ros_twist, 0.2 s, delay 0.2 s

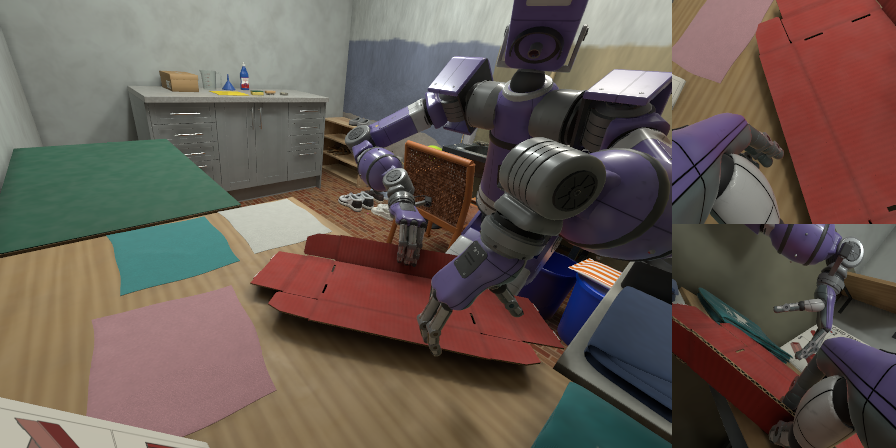R 437 37 28, 34 44 -83, 46 69 56, 0, tips 14 40 124, 19 53 126, 4 52 125, -12 48 121. L 571 256 99, -38 24 -89, -73 51 45, 96, tips 15 13 123, 21 -105 124, 4 -106 126, -12 -107 122. Base. Camera 934 393 406, -54 -70 -46, -81 57 8

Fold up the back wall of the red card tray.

right_twist: {linear: {x: 0.000, y: 0.000, z: 0.000}, angular: {x: 0.00, y: 0.00, z: 0.00}}
right_gripper: {position: 0.001}
right_thumb: {thumb_x: 0.000, thumb_y: 0.000, thumb_z: 0.000}
right_index: {index_x: 0.002, index_y: 0.018, index_z: 0.010}
right_middle: {middle_x: 0.000, middle_y: 0.000, middle_z: 0.000}
right_ring: {ring_x: 0.000, ring_y: 0.000, ring_z: 0.000}
left_twist: {linear: {x: 0.004, y: -0.017, z: -0.006}, angular: {x: 0.01, y: 0.05, z: 0.63}}
left_gripper: {position: 0.096}
left_thumb: {thumb_x: 0.000, thumb_y: 0.000, thumb_z: 0.000}
left_index: {index_x: 0.000, index_y: 0.000, index_z: 0.000}
left_middle: {middle_x: 0.000, middle_y: 0.000, middle_z: 0.000}
left_ring: {ring_x: 0.000, ring_y: 0.000, ring_z: 0.000}
cmd_vel: {linear: {x: 0.000, y: 0.000}, angular: {z: 0.00}}
